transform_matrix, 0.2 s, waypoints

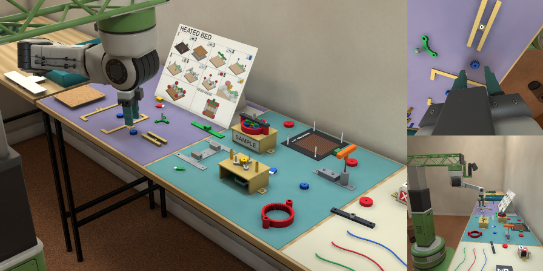R 563 380 60, 0 0 -100, -84 -55 0, 42. Base. Camera -407 -1126 934, 57 67 -47, 75 -66 -3
matrix: 0.545 -0.838 0.003 0.563 -0.838 -0.545 -0.004 0.380 0.005 -0.001 -1.000 0.060; gripper: 0.042
base: 0.000 0.000 0.000

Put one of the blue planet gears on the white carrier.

matrix: 0.545 -0.838 0.003 0.563 -0.838 -0.545 -0.004 0.380 0.005 -0.001 -1.000 0.035
base: 0.000 0.000 -0.001
